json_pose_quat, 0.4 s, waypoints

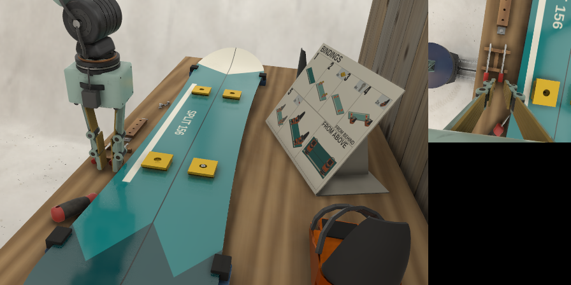R 12 -740 -2, 9 0 -100, -1 -100 0, 26. Base. Camera -772 -1078 483, 88 10 -46, 14 -99 7
{"arm": {"position": [0.012, -0.740, -0.002], "rotation": [0.001, 0.999, -0.005, 0.045], "gripper": 0.026}, "base": [0.000, 0.000, 0.000]}

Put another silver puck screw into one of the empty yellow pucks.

{"arm": {"position": [0.048, -0.742, 0.036], "rotation": [0.002, 0.999, 0.028, 0.042], "gripper": 0.046}}
